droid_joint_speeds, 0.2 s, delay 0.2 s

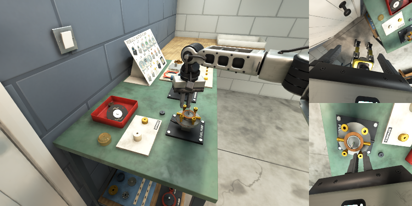R joints 93 56 -97 81 -88 86 -133, 501 -354 104, 0 0 -100, 38 92 0, 15. L joints 156 22 -124 77 -33 104 -136, 380 136 458, 0 0 -100, 0 -100 0, 110. Torso joints 432. Base. Head -25 36. Camera 119 -37 461, 73 -34 -59, -42 -91 0

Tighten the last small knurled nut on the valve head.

[-0.03, 0.02, 0.05, 0.01, -0.03, 0.02, 2.19, 0.91, 0.00, 0.00, 0.00, 0.00, 0.00, 0.00, 0.00, 0.00, 0.000, 0.000, 0.000, 0.00, 0.00, 0.00]
